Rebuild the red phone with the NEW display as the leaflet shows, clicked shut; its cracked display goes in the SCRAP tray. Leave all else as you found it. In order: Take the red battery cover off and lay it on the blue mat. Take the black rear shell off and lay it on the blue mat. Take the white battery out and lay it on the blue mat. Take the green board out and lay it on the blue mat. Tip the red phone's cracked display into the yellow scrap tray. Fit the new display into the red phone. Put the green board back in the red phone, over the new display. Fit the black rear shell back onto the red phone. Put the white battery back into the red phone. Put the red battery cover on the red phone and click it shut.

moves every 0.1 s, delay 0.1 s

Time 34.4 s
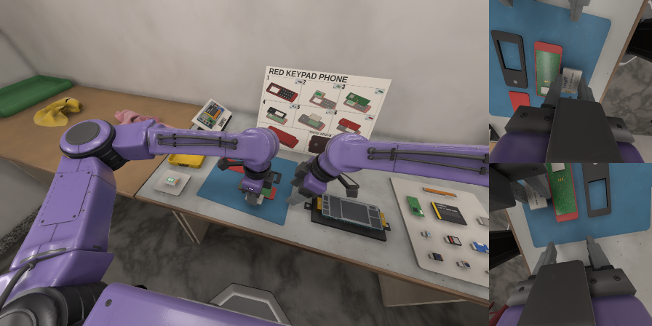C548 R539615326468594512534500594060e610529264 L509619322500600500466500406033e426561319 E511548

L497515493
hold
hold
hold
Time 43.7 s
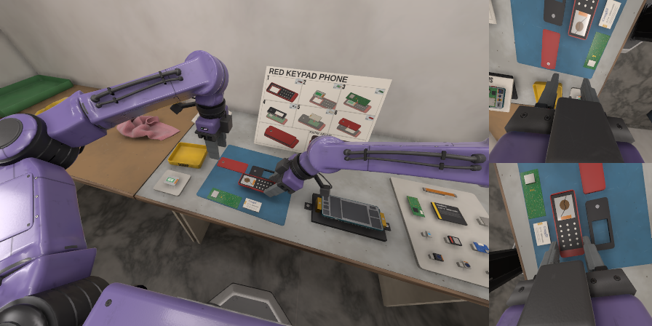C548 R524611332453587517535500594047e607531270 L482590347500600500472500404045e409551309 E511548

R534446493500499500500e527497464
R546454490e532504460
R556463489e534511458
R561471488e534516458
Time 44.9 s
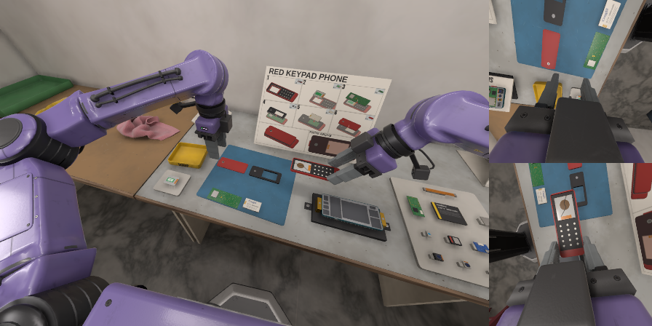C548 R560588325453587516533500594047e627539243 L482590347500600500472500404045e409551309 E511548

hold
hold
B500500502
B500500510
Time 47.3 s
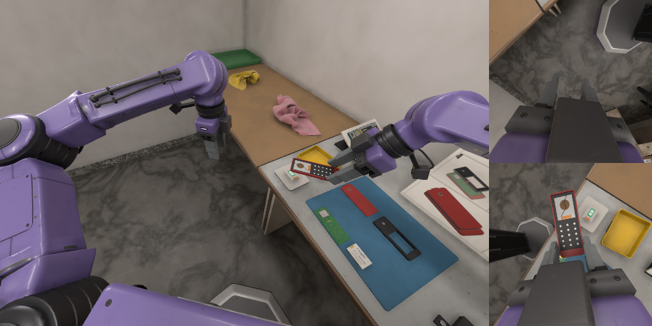C548 R560588325453587516533500594047e628539243 L482590347500600500473500404045e409551309 E511548

hold
hold
hold
hold
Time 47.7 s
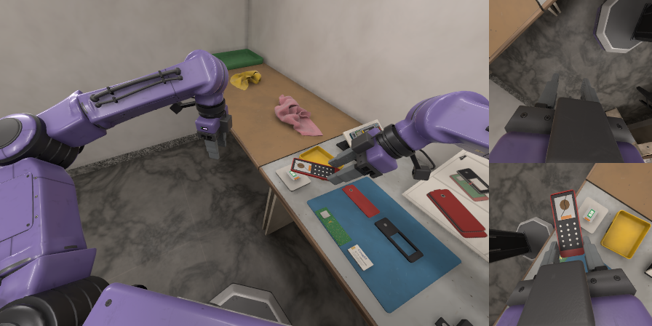C548 R560588325453587517534500594047e627539243 L482590347500600500472500404045e409551309 E511548

R506498506499498496500
R512497513497495491500
R519495522495492486500
R522494528495490482500
R523493531495488480500
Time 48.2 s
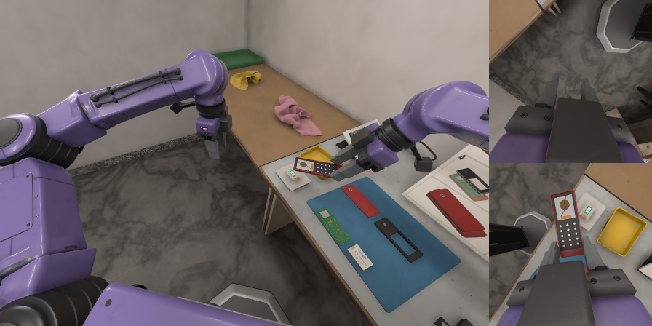C548 R564587330461591511528500596047e622534250 L482590347500600500472500404045e409551309 E511548

R524493532496488478500
R523493532496488478500
R522493532497488477500
R520494532497488477500
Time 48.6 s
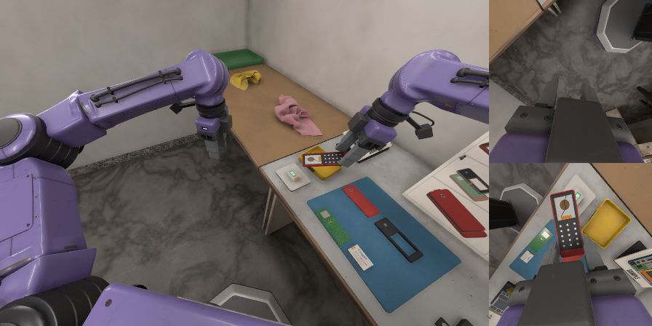C548 R571585340482598503515500599047e611528262 L482590347500600500472500404045e409551309 E511548

R519495532498488477500
R517496531499488477500
R516496530500487477500e469502528
R515497529501487477500
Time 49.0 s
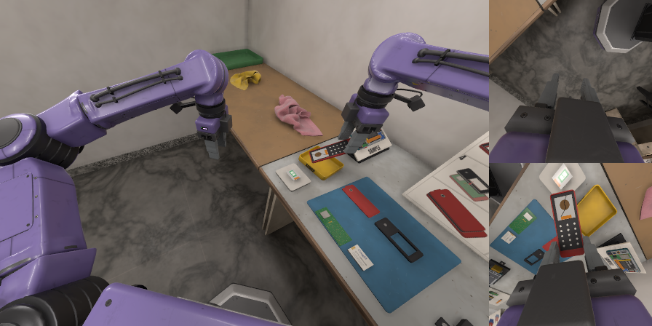C548 R577583350507600499502500600047e599527272 L482590347500600500472500404045e409551309 E511548

R514498529501487477500
R513499528502488477500
R512500527503488477500
R512501525504488477500
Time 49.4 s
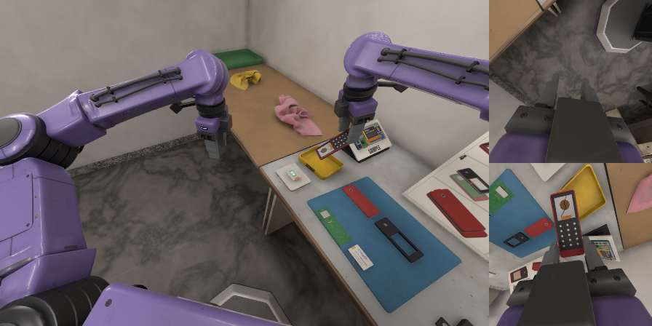C548 R581582359531595503488501599047e590528278 L482590347500600500472500404045e409551309 E511548

R511501524505487478500
R510503522505487478500
R509504520505488479500
R508504517505490482500
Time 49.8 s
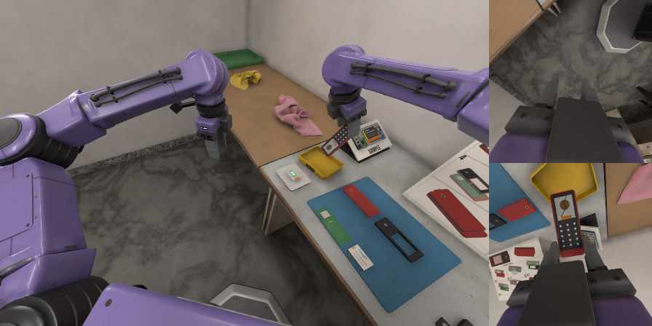C548 R585583367552584513475500597047e585529281 L482590347500600500472500404045e409551309 E511548

R506503513505492486500
hold
R502501503502497496500
hold
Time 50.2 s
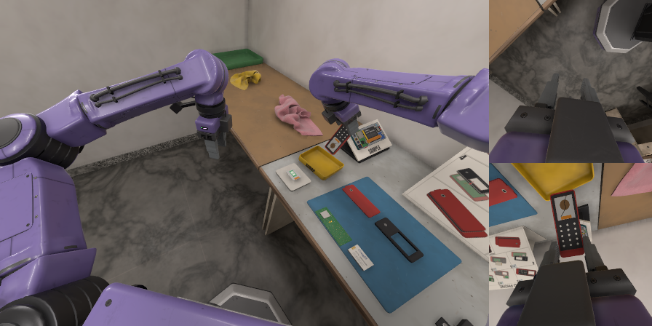C548 R587584370562575522467500594047e584529282 L482590347500600500472500404045e409551309 E511548

hold
hold
R497509499501500496500e499502503
R493519498503500492500e493503505
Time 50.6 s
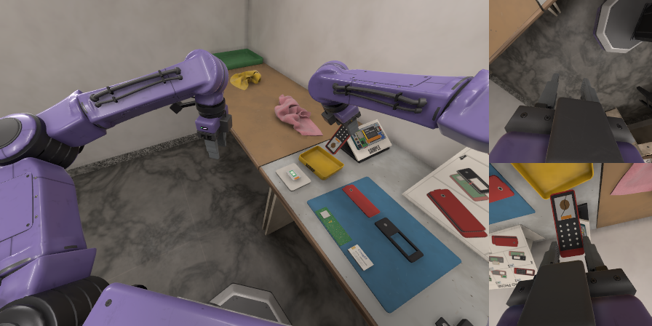C548 R587585371563574523466500594047e584529282 L482590347500600500472500404045e409551309 E511548

R488529496504500486500e484504509
R485533495506500483500e476505511
R484526494506500482500
R484516494506500482500
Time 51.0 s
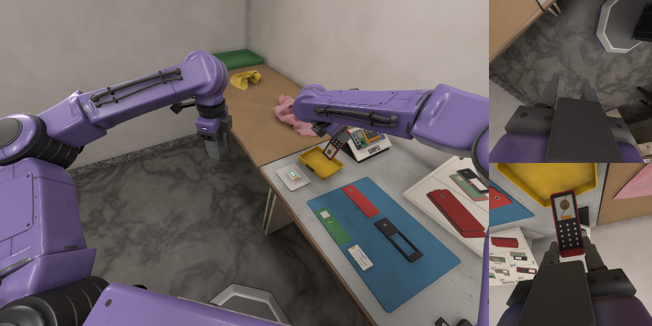C548 R582595369576559527466500594047e578531285 L482590347500600500472500404045e409551309 E511548

R485507494506500482500
R485504494506500483500
R484503495506500483500
R485503495506500483500
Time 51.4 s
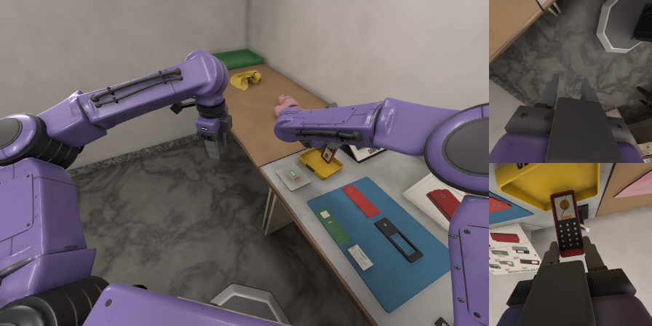C548 R578596367584544530466500594047e567531287 L482590347500600500472500404045e409551309 E511548

R487503495505500485500
R489502496504500488500
R493502497503500492500
hold
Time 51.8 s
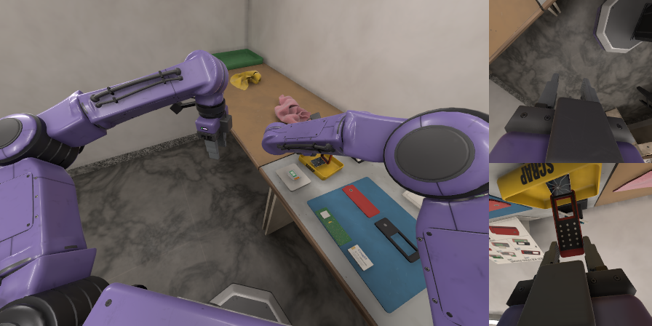C548 R574597366590530532466500594047e558533288 L482590347500600500472500404045e409551309 E511548

hold
hold
hold
R504491501498500505500
R509481503496500510500e525487492
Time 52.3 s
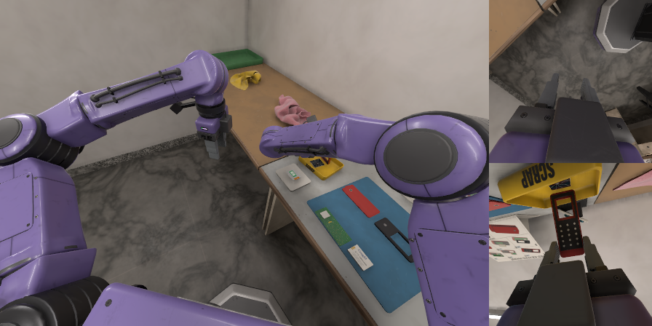C548 R574597366590528532466500594047e558533288 L482590347500600500472500404045e409551309 E511548

R514471505495500516500e538482488
R518466505494500520500
R517469504493501523500
R515476502492502524500
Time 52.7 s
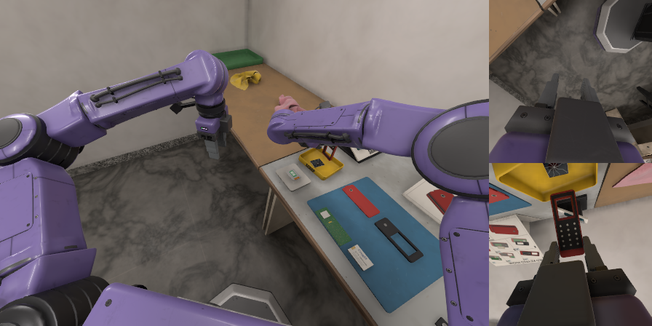C548 R578589367584545530466500594047e570528284 L482590347500600500472500404045e409551309 E511548

R511484500492503524500
R510490499493504523500
R509494497493505523500
R509496496494506523500
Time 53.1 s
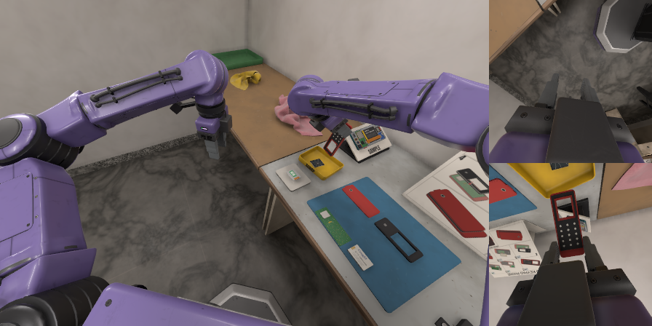C548 R582584368570568522470500595047e579527282 L482590347500600500472500404045e409551309 E511548

R507497493494506524500
R504498491494507524500
R499499486495508523500e521504495
R495499482496510522500e520502493
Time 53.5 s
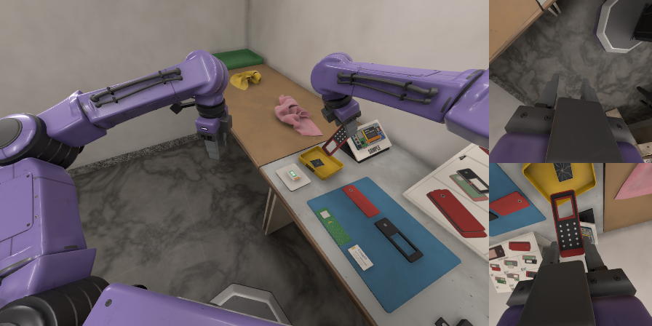C548 R583583365551585512477500597047e586528280 L482590347500600500472500404045e409551309 E511548

R491499479496511522500
R490499476497512522500
R488500474497512522500
R487500473498512522500
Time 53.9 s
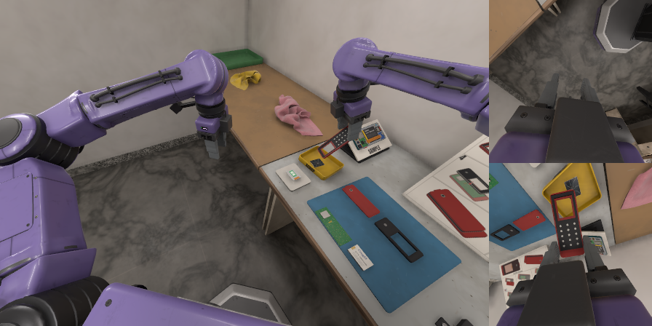C548 R581583359530595504488500599047e593527277 L482590347500600500472500404045e409551309 E511548

R485502472499513523500
R484502471500513523500
R483503470500512523500
R482504469501512522500
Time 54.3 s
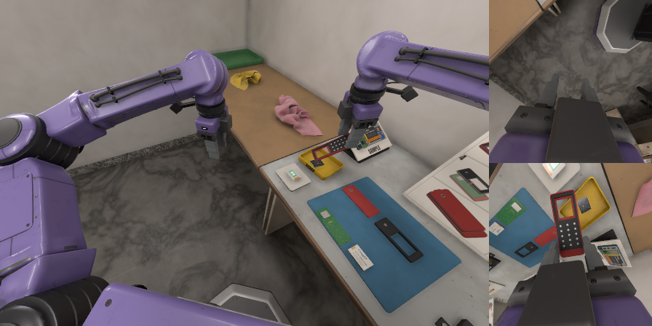C548 R577583350507600501502499600047e602526269 L482590347500600500472500404045e409551309 E511548

R481505469502512522500e536508470
R479505469502512522500e537512468
R477505468503512522500
R476505468504512522500
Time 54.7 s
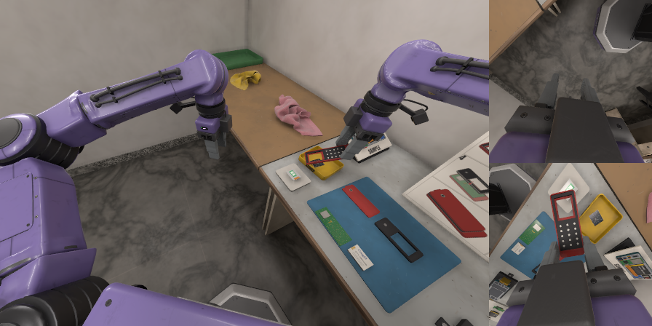C548 R571585340483598503516499599047e614529259 L482590347500600500472500404045e409551309 E511548

R475506468505512521500
R475506470505511520500
R478505474505509518500
R482504480504507514500
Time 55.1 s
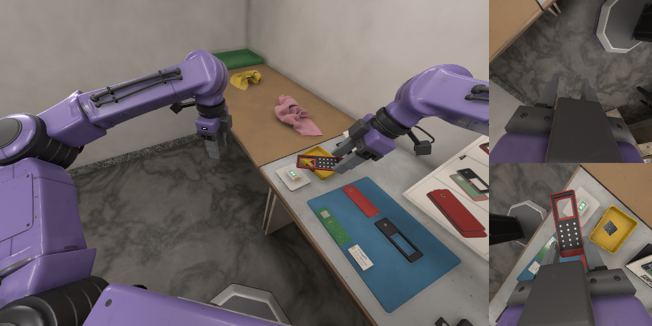C548 R563587330462592512529499596047e624535248 L482590347500600500472500404045e409551309 E511548

R488503487502505509500
hold
hold
hold
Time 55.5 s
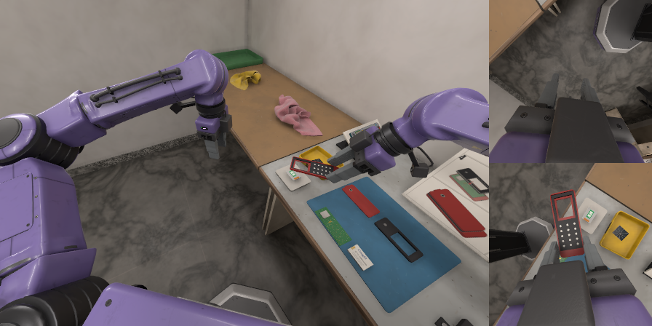C548 R559588326453587516534500594047e627538244 L482590347500600500472500404045e409551309 E511548

hold
hold
B500500495
B500500485
B500500473
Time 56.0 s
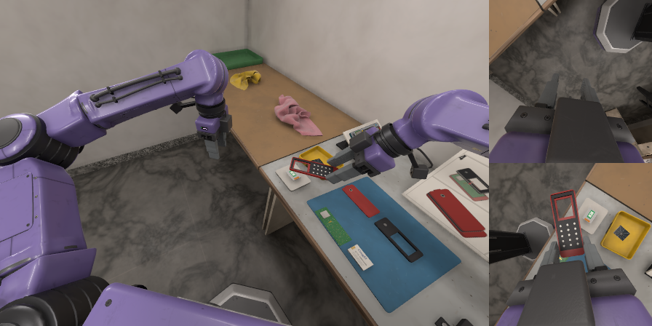C548 R559588326453587516534500594047e627538243 L482590347500600500472500404045e410551310 E511548

B500500462
L502500500 B500500452
R501499499 B500500443
B500500436
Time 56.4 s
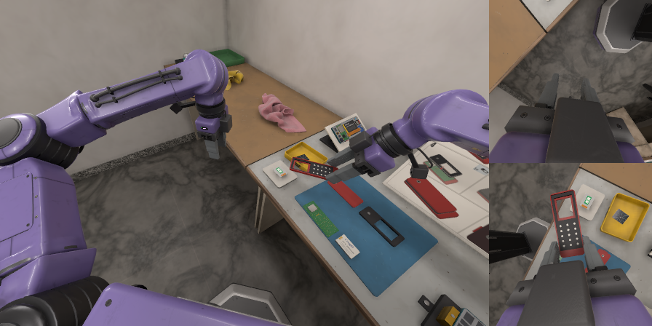C548 R559588326453587516534500594047e627538241 L482590347500600500472500404045e411551311 E511548

B500500431
R501500499 L501499499 B500500426
B500500423
B500500421
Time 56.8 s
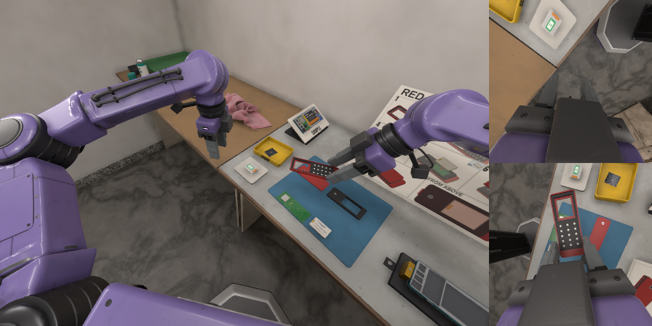C548 R559588326453587516534500594047e628538240 L483590347500600500472500404045e412551312 E511548

B500500421
L500500500 B500500422
B500500425
B500500429
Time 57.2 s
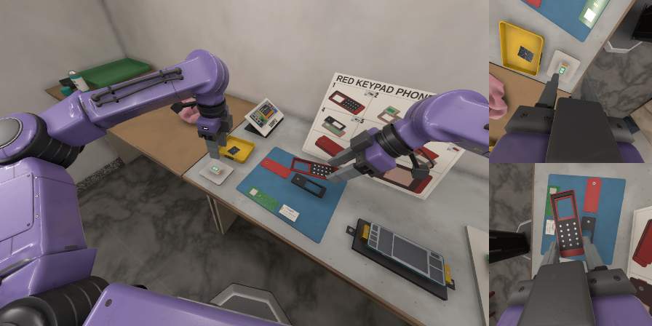C548 R559588326453587516534500594047e627538240 L483590347500600500472500404045e412551312 E511548

B500500436
B500500444
B500500452
B500500462
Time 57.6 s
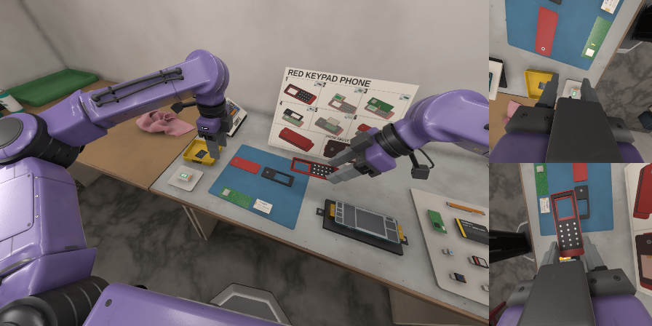C548 R559588326453587516534500594047e627538242 L483590347500600500472500404045e411551311 E511548

R499500501 L499500500 B500500472
B500500483
R498500501 L498500500
hold
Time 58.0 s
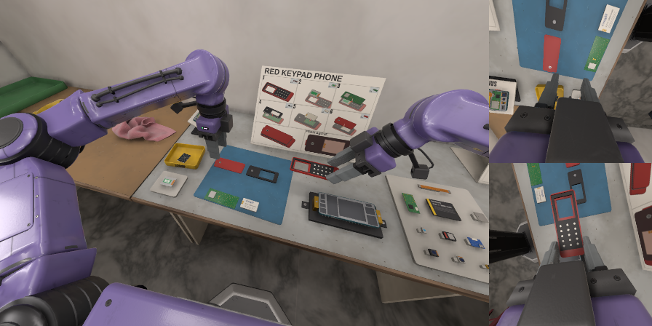C548 R559588326453587516534500594047e627538244 L483590347500600500472500404045e409551309 E511548

hold
hold
hold
R498501500 L498500500
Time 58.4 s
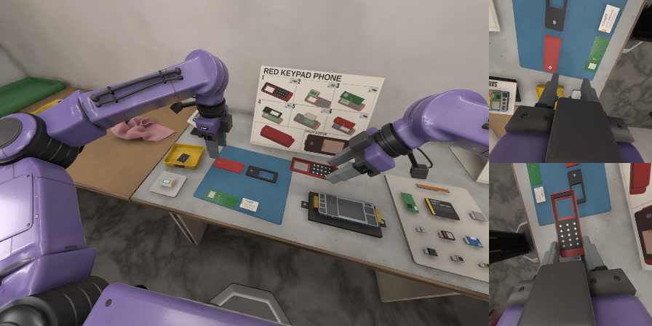C548 R559588326453587516534500594047e627538244 L482590347500600500472500404045e409551309 E511548

R488505502 L487503499
R475510505 L473507497
R459517508 L456512496500499500500
R447521510 L443517494
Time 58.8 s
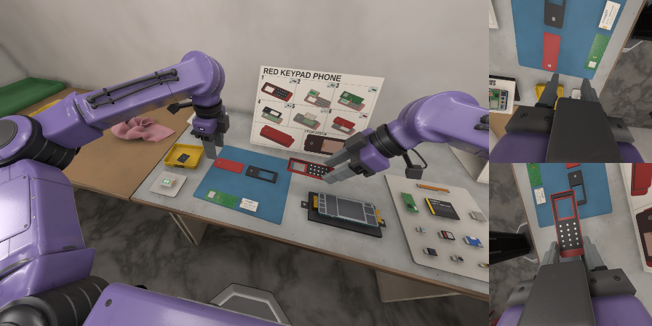C548 R555590327453587516534501594047e624536248 L478591346500600500472500404045e403553306 E511548

R441526510500499500500 L436519494e453524468
R439528510 L433520493500499500500
R440532510501499501500 L433520493
R443537510 L434521493
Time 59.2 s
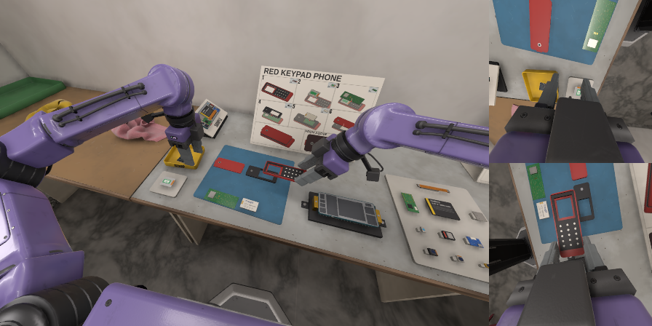C548 R537598330454587516533501594047e614530261 L458597344501600500473501404045e389560295 E511548

R452544508e469504541 L438526493499499501500
R463549506e474509537 L446532494
R477547504e482512529 L463535496
R489540502e488511520 L479533498
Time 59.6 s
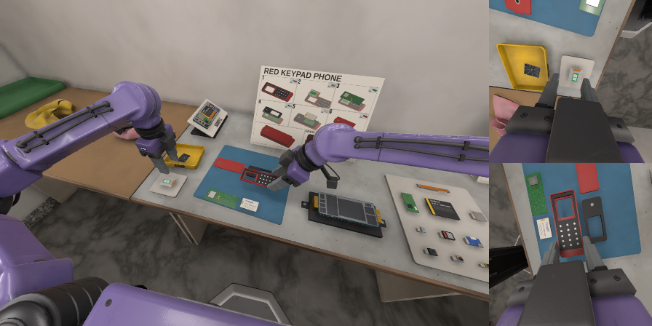C548 R522612332453587516533500594047e605532273 L439606342500600500474500404045e380567283 E511548

R496529500e494508512 L491523499
R500520499e497506508 L497513499
R500511499e499503504
R500505500500499500513e499502502 L500501500501500500500
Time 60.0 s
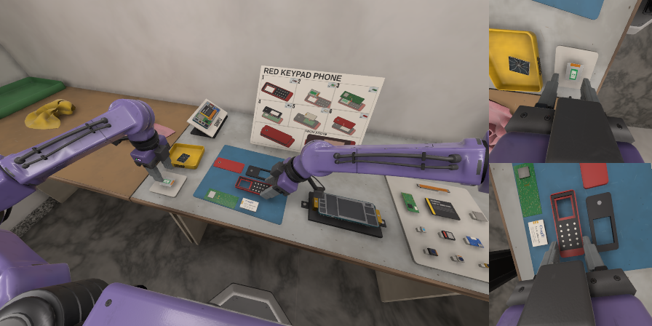C548 R520621333453587516533500594047e603534276 L435613341500600499474499404045e379569281 E511548

R500502500 L500500500
hold
R500500500500500500500
R500499500
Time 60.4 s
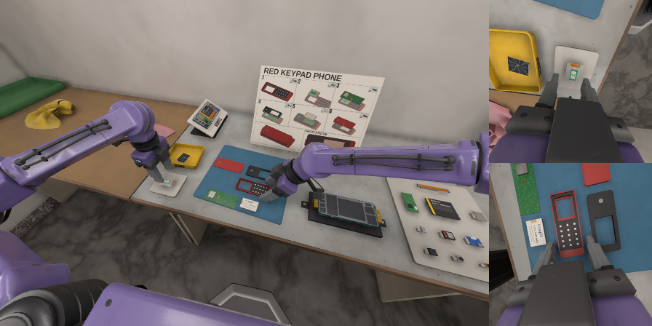C548 R520622333453587516532500595060e603534276 L435613342500600500474500404045e379569280 E511548

R500495500
R502491499
R511485496
R522482491499500498500
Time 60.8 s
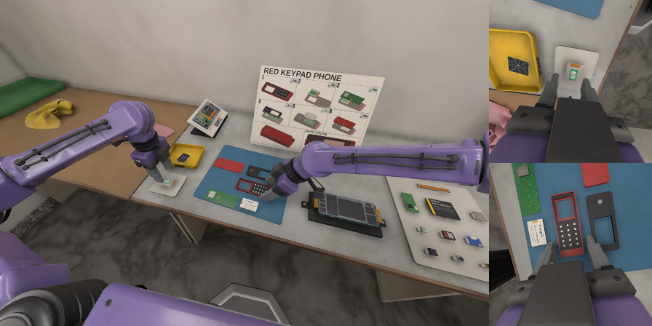C548 R522619332453587516532500595060e604533275 L435613342500600500474500404045e379569280 E511548

R535483487498500494500
R542486484496500489500
R539491485495500487500
R531495488495500488500
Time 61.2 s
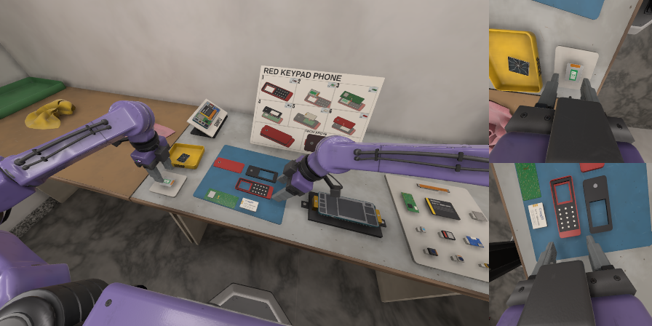C548 R532614328460591514533500595060e608530267 L435613342500600500474500403045e378569281 E511548

R519499493496500491500 L500500500
R510500496
hold
hold
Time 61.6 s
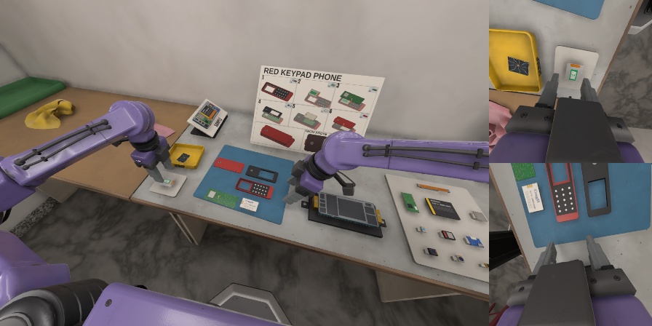C548 R537614326467594511533501595060e608528265 L435613342500600500474500403045e379569280 E511548

hold
hold
L501508498500499500500
L501516496
L501522494499498500500
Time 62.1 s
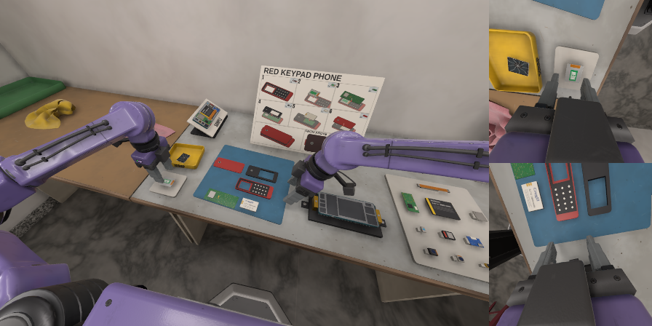C548 R537614326468594510533501595060e608528265 L436615341500600500474500403045e378569280 E511548

L501521495
L501515496
L501508498
hold
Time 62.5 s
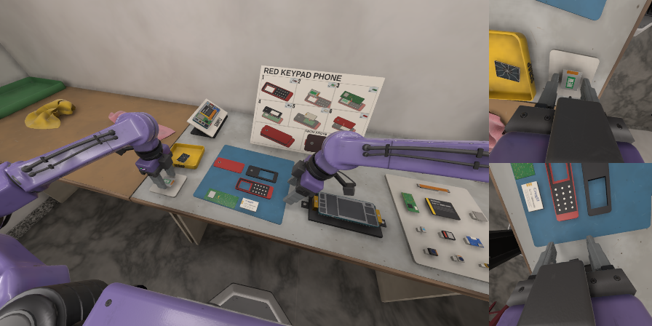C548 R537614326468594510533501595060e608528265 L436620340500600499476499403045e378570279 E511548

L500501500
hold
hold
L500500500500500500485
hold
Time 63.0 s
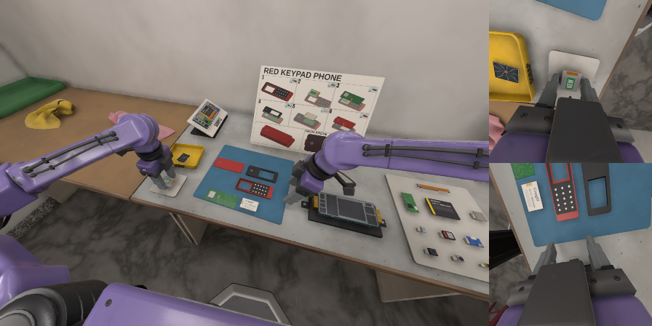C548 R537614326468594510533501595060e608528265 L436620340500600499476499403034e378570279 E511548

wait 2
L500498500500500500494
L500496500
L505490500
L515483499
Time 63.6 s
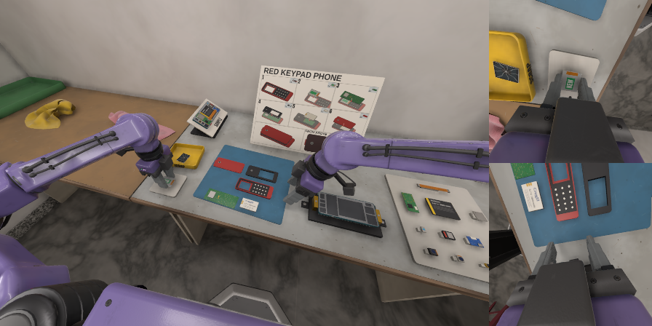C548 R537614326468594510533501595060e608528265 L436619340500600499476499403034e378570280 E511548

L532481499500501500500
L551485498500502500500
L564492498e529489543
L572497497500502500500
